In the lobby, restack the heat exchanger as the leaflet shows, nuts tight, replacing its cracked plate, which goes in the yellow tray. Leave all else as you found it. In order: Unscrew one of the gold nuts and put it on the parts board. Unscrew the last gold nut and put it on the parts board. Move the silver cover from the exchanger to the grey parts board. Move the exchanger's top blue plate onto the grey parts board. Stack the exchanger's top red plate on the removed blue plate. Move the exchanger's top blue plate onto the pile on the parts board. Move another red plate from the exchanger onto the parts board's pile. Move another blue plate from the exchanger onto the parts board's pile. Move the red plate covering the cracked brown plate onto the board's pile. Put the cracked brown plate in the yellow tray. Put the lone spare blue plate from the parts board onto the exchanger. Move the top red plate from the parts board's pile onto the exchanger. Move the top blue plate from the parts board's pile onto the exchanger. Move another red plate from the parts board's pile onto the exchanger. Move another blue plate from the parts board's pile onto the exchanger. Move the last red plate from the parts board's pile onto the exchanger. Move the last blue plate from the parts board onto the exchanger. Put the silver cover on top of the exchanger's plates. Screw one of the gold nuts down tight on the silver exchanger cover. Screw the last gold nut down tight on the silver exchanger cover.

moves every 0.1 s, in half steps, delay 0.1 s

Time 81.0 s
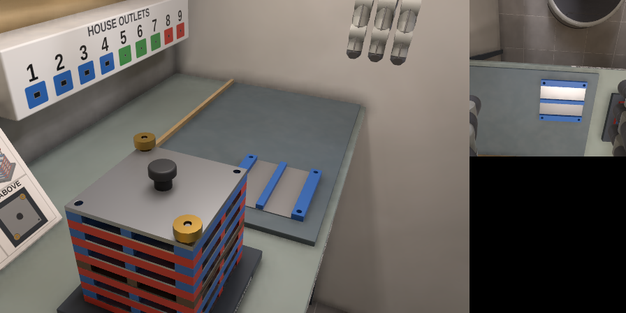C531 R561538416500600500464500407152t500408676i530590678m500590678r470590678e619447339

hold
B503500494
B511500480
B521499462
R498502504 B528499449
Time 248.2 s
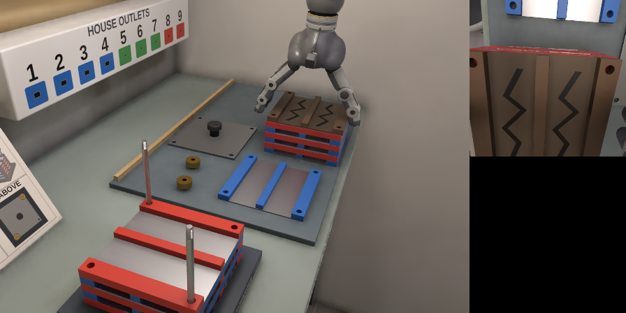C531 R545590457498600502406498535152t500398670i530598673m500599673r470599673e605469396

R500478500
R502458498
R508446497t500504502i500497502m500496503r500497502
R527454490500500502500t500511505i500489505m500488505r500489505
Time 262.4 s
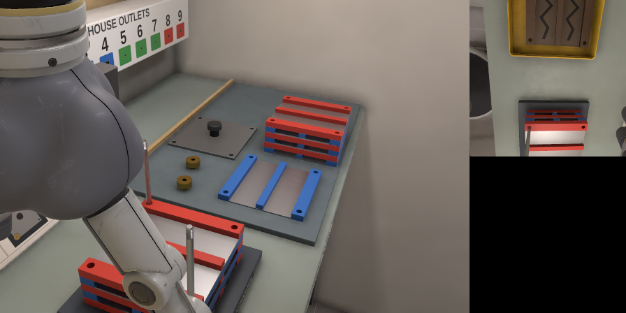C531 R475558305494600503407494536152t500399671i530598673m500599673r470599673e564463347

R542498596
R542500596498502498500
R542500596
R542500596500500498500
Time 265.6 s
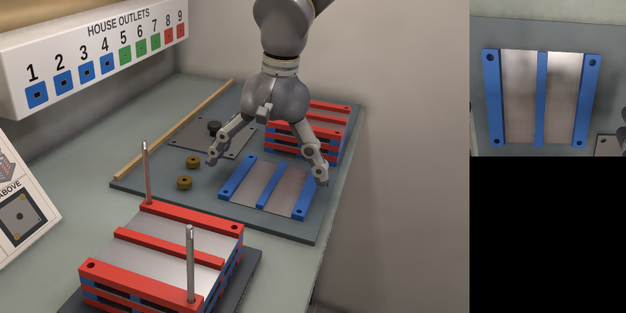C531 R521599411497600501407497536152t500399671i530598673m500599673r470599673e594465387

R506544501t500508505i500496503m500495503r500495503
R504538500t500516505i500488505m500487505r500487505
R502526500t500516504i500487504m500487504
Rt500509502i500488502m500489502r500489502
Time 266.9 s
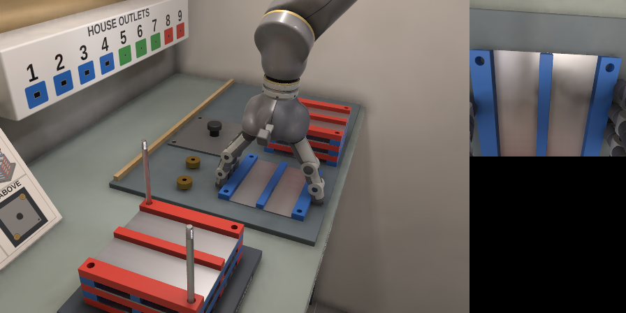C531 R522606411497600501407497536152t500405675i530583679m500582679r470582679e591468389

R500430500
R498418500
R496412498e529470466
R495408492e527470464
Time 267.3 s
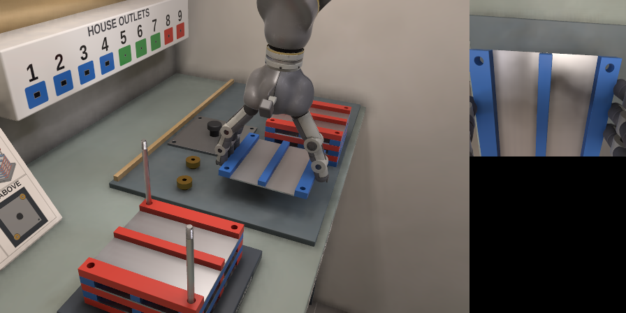C531 R522590411497600501407497536152t500405674i530582678m500582678r470582679e598460381

R491406485
R482404476
R475406466
R462420449
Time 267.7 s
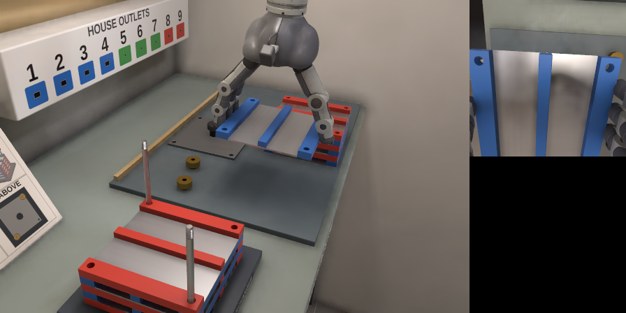C531 R520571408497600502407496536152t500405674i530582678m500582678r470582679e602455373

R454440434498500498500
R446466423
R441484419
R439494414500498498500e464510501
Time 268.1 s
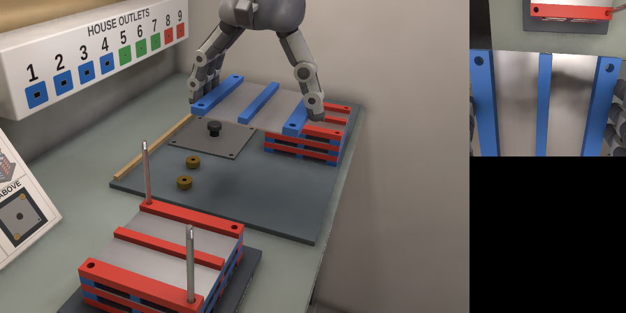C531 R510558394497600501407497536152t500405674i530582678m500582678r470582679e599452366

R439498414e462514503
R441500415
R441498413498500500500
R441496413
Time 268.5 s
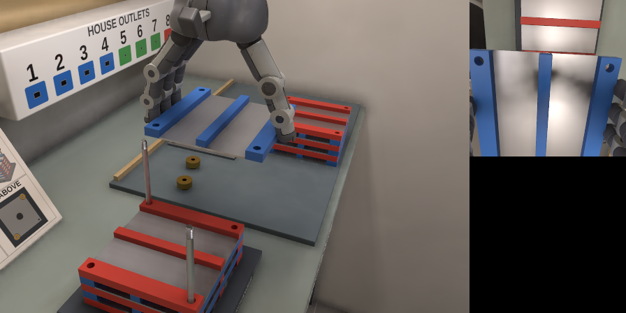C531 R495557372499600501407499536152t500405674i530582678m500582678r470582679e588455365

R441498417
R448504425500498500500
R459510438
R473516462
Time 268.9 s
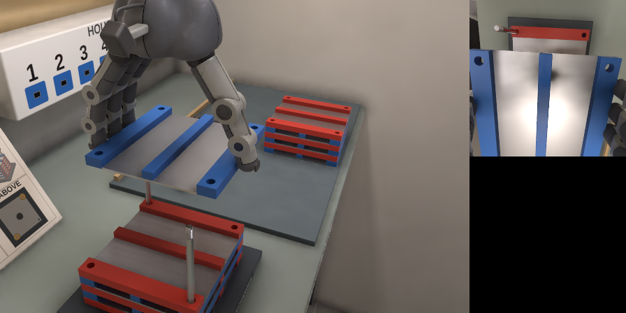C531 R484557356500600501406500535152t500405674i530582678m500582678r470582679e579459363

R487518483
R497512494
hold
hold
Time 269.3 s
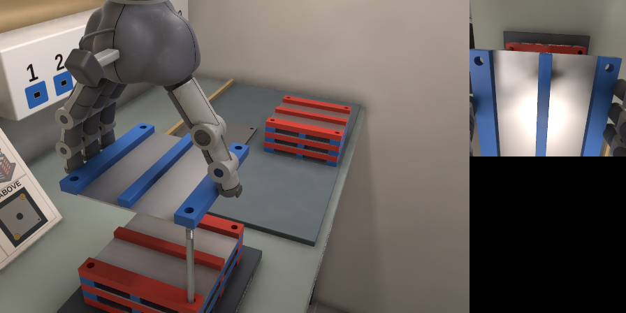C531 R480561351500600501406499535152t500405674i530582678m500582678r470582679e574461363

hold
R502500502
R502504502
R500506502
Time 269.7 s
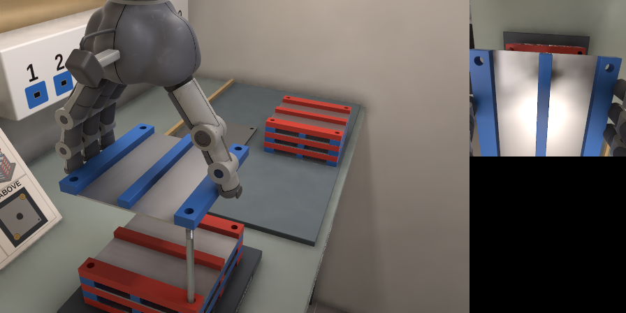C531 R481561351499600500406499535152t500405674i530582678m500582678r470582679e574461363

R500506500
R500508500e499504508
R500510500502498500500
R500510502
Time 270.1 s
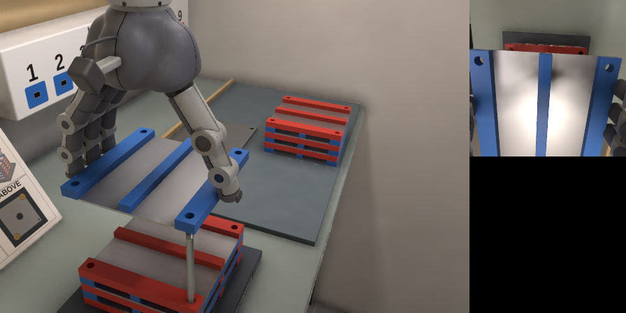C531 R481562351499600500406499535152t500405674i530582678m500582678r470582679e574462363

R502510500500500500500
hold
hold
hold
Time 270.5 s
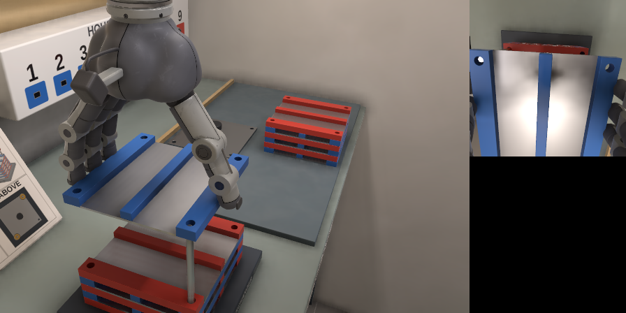C531 R481565351499600501406499535152t500405674i530582678m500582678r470582679e573462364

R500510500
R500524500
R500540500
R500554500
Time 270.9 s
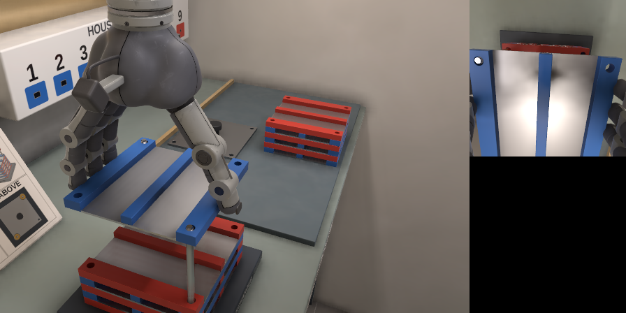C531 R481568351499600501406499535152t500405674i530582678m500582678r470582679e572464365

R500562500
R500564500
R502558500
R502550500t500539510
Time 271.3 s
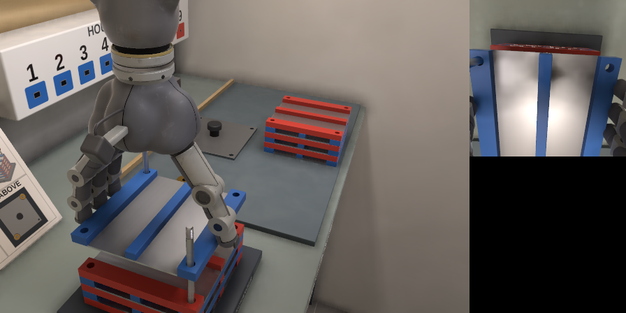C531 R481581351500600501406499535152t500405674i530582678m500582678r470582679e568467367

R502538500e487516513
R500524502t500529509i500485503m500485503r500485503
Rt500509504i500495501m500495501r500495501
Rt500499500i500501500m500501500r500501500
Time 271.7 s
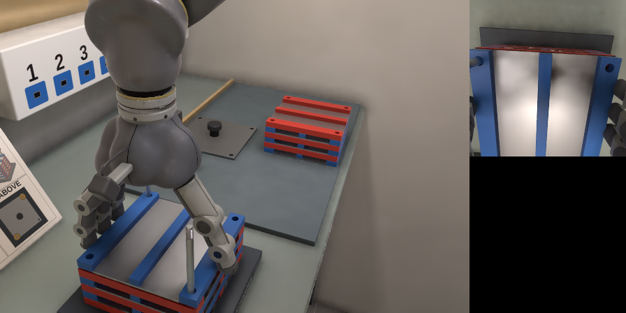C531 R481590351499600501406499535152t500405674i530582678m500582678r470582678e564470369

Rt500498499i500502500m500502500r500502500
Rt500498498i500503500m500503500r500503500
Rt500497498i500504501m500504501r500504501
Rt500491493i500513495m500514495r500514495
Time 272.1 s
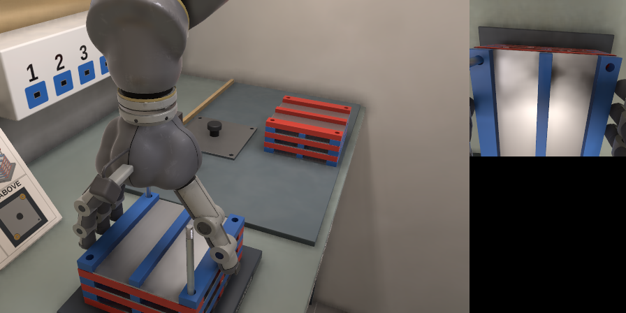C531 R481590351499600501406499535152t500402673i530586678m500585678r470585678e565470369

Rt500493496i500512495
Rt500498499
Rt500502502
Rt500503502
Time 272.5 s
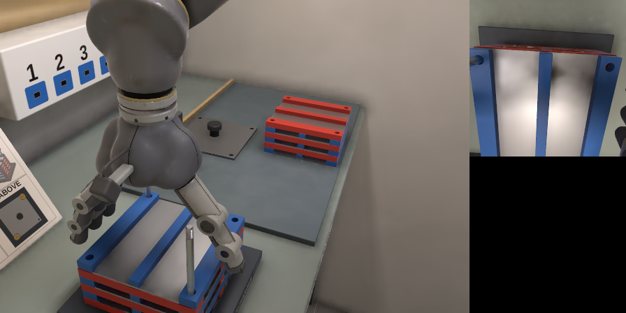C531 R481590351499600501406499535152t500397670i530598673m500598673r470598673e565470369

hold
Ri500501500
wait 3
R500488500
R500472500
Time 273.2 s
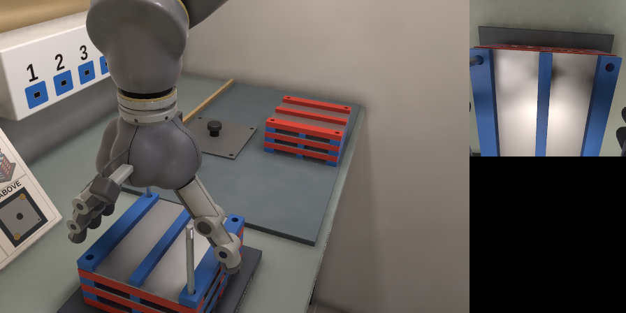C531 R481590351499600501406499535152t500398671i530599673m500599673r470598673e565470369

R500450500
R500432500
R500418500
R502414500
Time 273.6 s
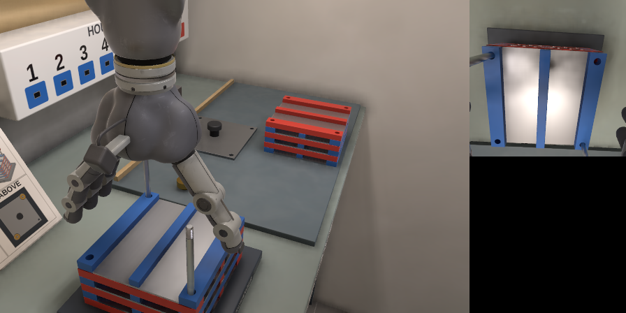C531 R481577351499600501406499535152t500398671i530599673m500599673r470599673e570465366

R507414509500496500500
R516420521500490500500
R534444549500480500500e545478510
R550474575500470498500
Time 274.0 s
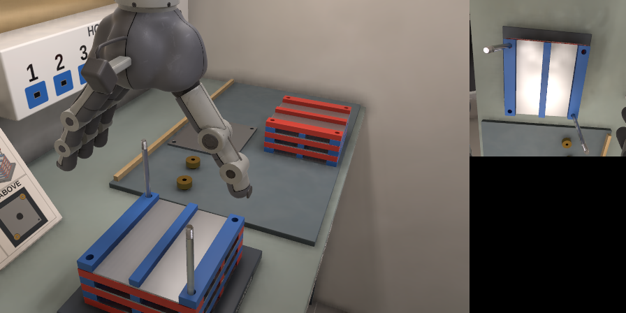C531 R483559354498600501404497529152t500398671i530599673m500599673r470599673e580458364

R557494589498464498500
R559500587498462500500
R561502588500464500500
R560502590500464500500
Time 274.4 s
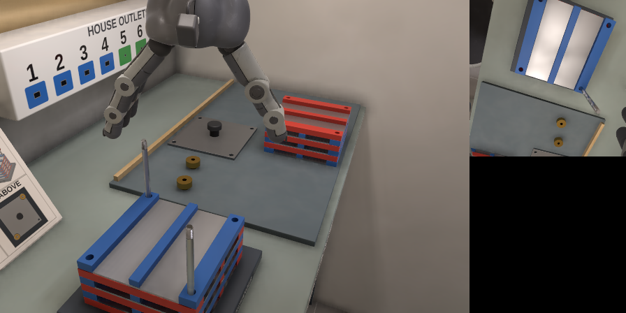C531 R494557371498600500400498505152t500398671i530599673m500599673r470599673e589456367

R558502589500464500500
R558504589500464498500e542500524
R561506588500462498500e540504528
R561512588500464500500e538506525
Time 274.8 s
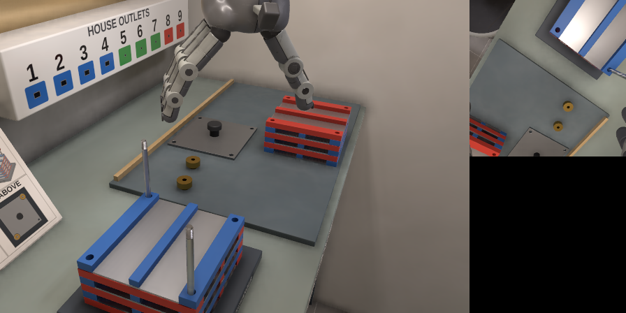C531 R509558393497600499404497473152t500398671i530599673m500599673r470599673e602454373

R559516587500464500500e534508529
R557522585500464500500e531512535
R557526585500464500500e529516537
R557530585502464500500e529520539
